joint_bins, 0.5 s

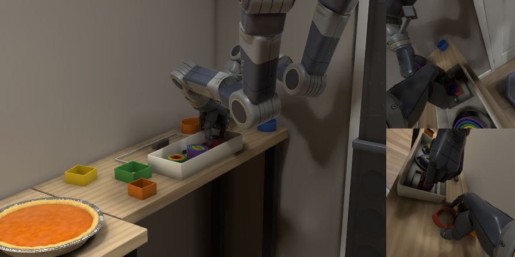R joints 0 24 27 67 26 -89 -91, 494 -223 30, 0 0 -100, 42 91 0, 43, tips 15 6 124, 15 87 125, 7 43 74, -10 40 66, -21 39 60. L joints -47 28 27 63 23 -75 -71, 419 -120 36, -1 -1 -100, 0 100 -1, 22, tips 14 -21 124, 15 -71 125, 7 -45 62, -10 -43 56, -22 -42 51. Torso joints 745. Base. Camera -519 1290 611, 56 -77 -31, -81 -58 -1

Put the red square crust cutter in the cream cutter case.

128 128 128 128 128 128 128 97 128 132 128 128 124 128 128 128 128 128 128 128 128 128 128 128 128 128 126 128 130 127 19 128 135 129 127 122 130 128 128 128 128 128 128 128 128 128 128 128 128 128
